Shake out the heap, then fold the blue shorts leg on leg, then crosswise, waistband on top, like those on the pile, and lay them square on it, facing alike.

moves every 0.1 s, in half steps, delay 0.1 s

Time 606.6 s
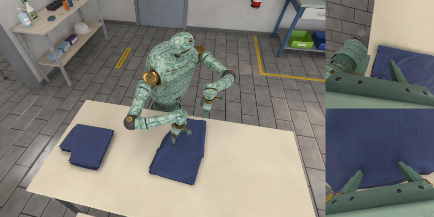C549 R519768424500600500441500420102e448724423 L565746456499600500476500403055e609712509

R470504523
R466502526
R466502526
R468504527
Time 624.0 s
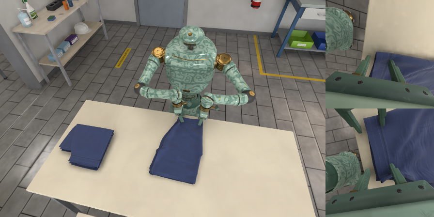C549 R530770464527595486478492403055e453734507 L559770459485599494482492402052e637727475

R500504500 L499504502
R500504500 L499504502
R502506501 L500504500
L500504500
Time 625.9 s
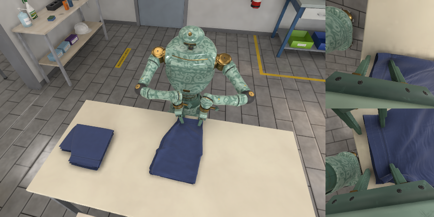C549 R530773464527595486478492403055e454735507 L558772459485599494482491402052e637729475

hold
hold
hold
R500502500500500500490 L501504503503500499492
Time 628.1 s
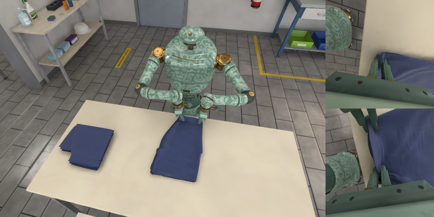C549 R530772464527595484478490403009e454735507 L558771458484598493482490402011e637728475

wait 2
R500502500500500500500
hold
R500504500
hold
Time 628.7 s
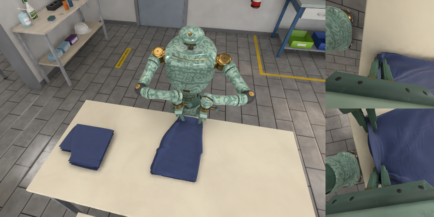C549 R530772464527595485478490403009e454735507 L558771458484599493482490402009e637728475

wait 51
R501496503 L501496503
R501486506 L501488506499500502500
R502472508497500501500 L502474508
R502460511494500501500 L502462511497498501500
R501456513496502502500 L501458513497498501500
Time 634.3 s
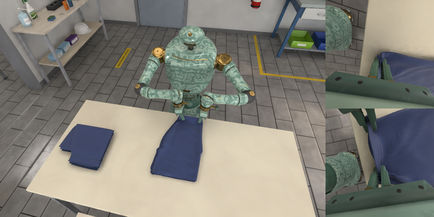C549 R531769464527595484478490403008e454734506 L558769459484598492482489402008e637727475

R501456513497502501500 L502458511497498501500
R502456511497502501500 L503458509496500499500
R502456511496500502500 L502456511494500501500
R502456511496500502500 L502456511
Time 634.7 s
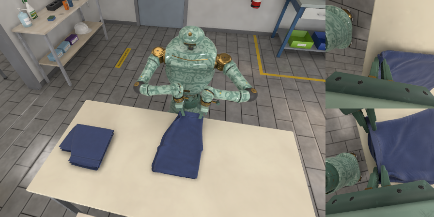C549 R531760467526595481477487404008e453728504 L559760461484598489483487402008e638721474

R502458511 L502458511497498501500
R501468510497502501500 L502468508497498501500
R502476508 L503478507
L502488504
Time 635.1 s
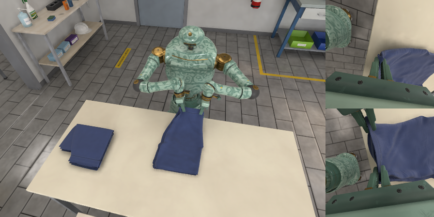C549 R531752469525594478476484404008e453723503 L559752463483598487484484403008e639715473

R502494501
hold
R499498502
hold
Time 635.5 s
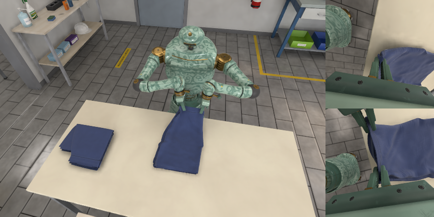C549 R532750469525594478476484404008e453721502 L559751464483598487484484403008e639713473

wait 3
R501492506497500501500 L501490506497500501500
R501482510 L501480510
R502470516496500499500e502490497 L502468516496500499500
R504460519494502501500 L504460519494500501500
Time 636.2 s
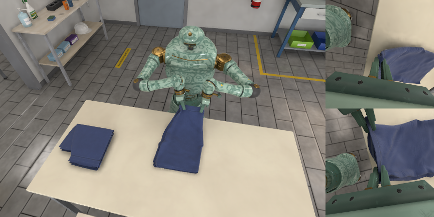C549 R532748470524594476476482405008e453720502 L560748465483597485484482403008e639712473

R506452523494502501500 L504452522493500503500
R505446525494502501500 L506444523493498503500
R505444525493502503500 L505442525493498500500
R503444524493502503500 L503442524493498500500
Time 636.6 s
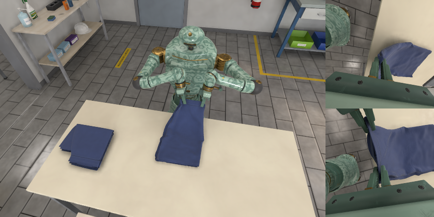C549 R533738475523593472475478406008e454715501 L561738469481596480485477404008e640704473

R504442522492502502500 L503440521492500502500e498458503
R504440519493502500500 L503440521493500503500
R504442519494502501500 L503440521494500501500
R504442519494502501500e512460496 L504440519494498501500
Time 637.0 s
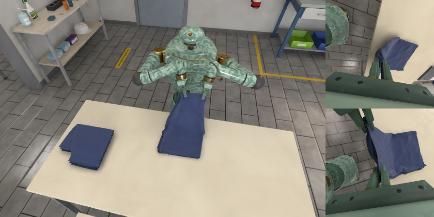C549 R533725479522592467473473408008e455705500 L561726474481595475485472405008e640695474

R504440519494502501500e514458497 L503438517494498501500
R503440517494502501500e513456499 L503440517494500501500
R503446514 L502444516
R502452511496500502500 L501452513497500501500
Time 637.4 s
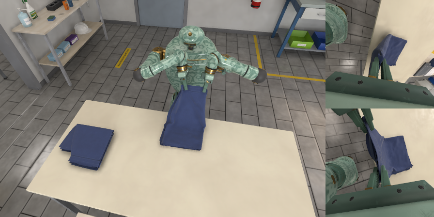C549 R534713482521590463472469409008e458696499 L562713477480594471486468406008e640684476

R502462508 L502462508497498501500
R502474508497500501500 L503474507497500501500
R499486504 L502486504
hold
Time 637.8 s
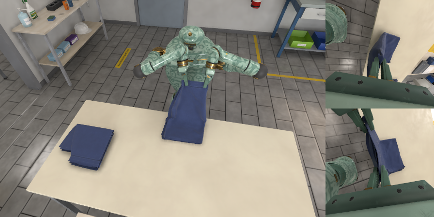C549 R535706484520590461473467410008e459689500 L562706479480593469486466407008e639678479

R500498500
hold
hold
hold
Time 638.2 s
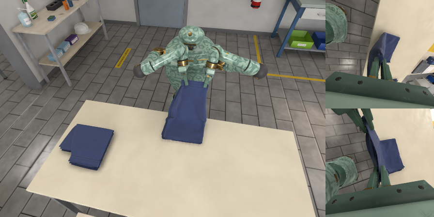C549 R534706484520590461473467410008e459689500 L562706479480593469486466407008e640677479

hold
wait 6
R501494506 L501494506
R502488511503500499500 L502488511502500501500
R505480518506500499500 L502478518504500501500
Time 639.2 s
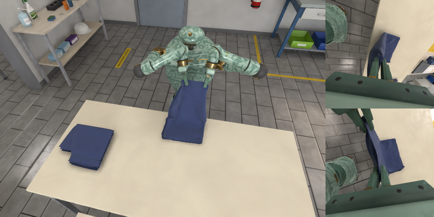C549 R535706484520590461473467410008e459689500 L563706479480593469486466407008e640677479

R506474523507498500500 L503472524506500499500
R505470525507498500500 L505472525508500498500
R505472525507498497500 L505472525508500498500
R507478519507500497500 L504478519506502499500
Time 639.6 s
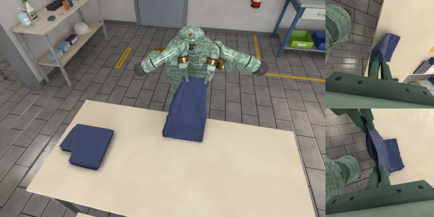C549 R535701488521591465473471408008e461685500 L563701483481594473486471405008e640673481

R503484514 L501484513504502498500
R502492508 L500492507503500499500
R501496503500498500500
hold
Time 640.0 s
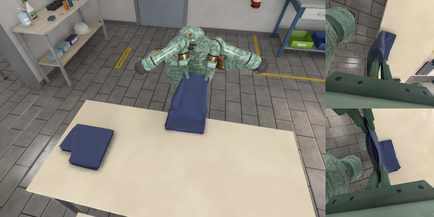C549 R536698491522592468473475407008e462683501 L564698486481595477485474405008e640670483

L502498501
hold
hold
hold
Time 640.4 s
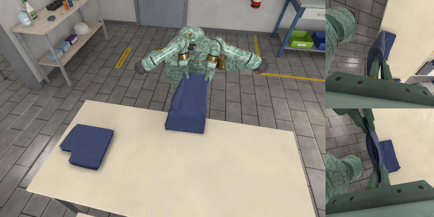C549 R536698491522592469474475407008e462683501 L564698486481595477485474405008e640670483

hold
hold
hold
hold
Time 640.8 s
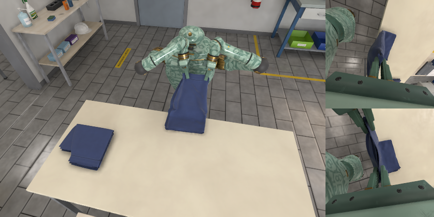C549 R536698491522592469474475407008e462683501 L564698486481595477485474405008e640670483

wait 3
R501500503 L502500501
R502506501 L502506501
R503514499 L503514499
R504524498503498499500 L507522497501500498500
R506530494 L509530494501498498500
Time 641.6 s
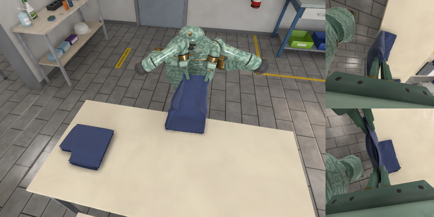C549 R537700491523592469474475407008e462684500 L564700486481596477485474405008e640671482

R507536490504496498500 L508536491503498499500
R507538486504496498500e502542489 L508540488506498499500e507538486
R506540480506496499500 L509540482507500497500
R507538476508496498500 L508538474507502497500
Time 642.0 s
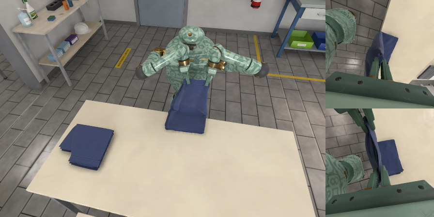C549 R538708488524593472476478405008e462691499 L566708483483596480486477404008e642677481

R506534473508498498500 L506536473508502498500
R504532472508498498500 L503534471508500498500
R501532469508498498500 L502534468508500498500
R499532468508498498500 L500532467508502498500
